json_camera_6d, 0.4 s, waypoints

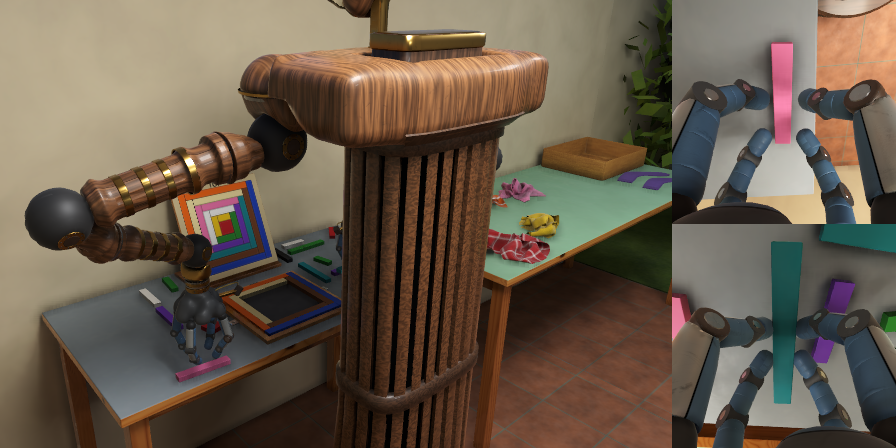R 76 127 2029, -2 93 36, -2 -36 93, 35, tips 0 -27 178, 28 1 178, 1 27 177, -28 -1 178. L -343 327 1500, -1 93 36, 99 7 -15, 47, tips 0 34 179, 34 0 179, 0 -33 179, -34 0 179. Base. Camera 1715, 1 -93 -36
{"right": {"position": [0.076, 0.127, 2.029], "rotation": [-1.000, -0.007, -0.024, -0.020, -0.365, 0.931], "gripper": 0.035, "thumb": [0.000, -0.027, 0.178], "index": [0.028, 0.001, 0.178], "middle": [0.001, 0.027, 0.177], "ring": [-0.028, -0.001, 0.178]}, "left": {"position": [-0.343, 0.327, 1.500], "rotation": [0.167, -0.356, 0.919, 0.986, 0.073, -0.151], "gripper": 0.047, "thumb": [0.000, 0.034, 0.179], "index": [0.034, 0.000, 0.179], "middle": [0.000, -0.033, 0.179], "ring": [-0.034, 0.000, 0.179]}, "base": [0.000, 0.000, 0.000]}

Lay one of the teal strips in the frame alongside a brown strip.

{"right": {"position": [0.033, 0.140, 1.993], "rotation": [-0.946, 0.108, -0.307, -0.325, -0.350, 0.879], "gripper": 0.020, "thumb": [0.000, -0.025, 0.177], "index": [0.025, -0.002, 0.177], "middle": [-0.001, 0.024, 0.176], "ring": [-0.025, 0.001, 0.177]}, "left": {"position": [-0.343, 0.327, 1.500], "rotation": [0.167, -0.357, 0.919, 0.986, 0.072, -0.152], "gripper": 0.047, "thumb": [0.000, 0.034, 0.179], "index": [0.034, 0.000, 0.179], "middle": [0.000, -0.033, 0.179], "ring": [-0.034, 0.000, 0.179]}, "base": [0.000, 0.000, 0.000]}
